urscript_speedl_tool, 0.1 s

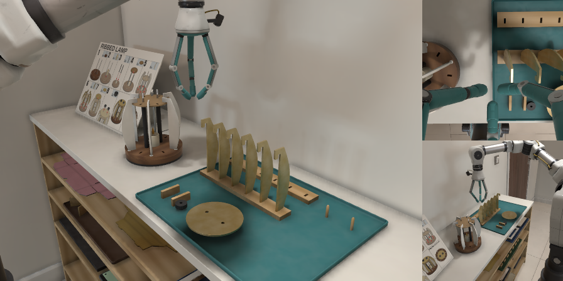R -45 252 893, 0 100 0, 15 0 -99, 16, tips 0 -15 199, 13 7 200, -13 7 200. Base. Camera 478, 0 39 92, 100 1 0

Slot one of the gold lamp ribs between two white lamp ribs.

speedl(in_tool([0.046, 0.066, 0.058, 0.01, 0.00, -1.07]), a=5)
rq_move(231)
set_thumb([0.000, 0.000, 0.000])
set_index([0.000, 0.000, 0.000])
set_middle([0.000, 0.000, 0.000])
set_base([0.000, 0.000, 0.00])
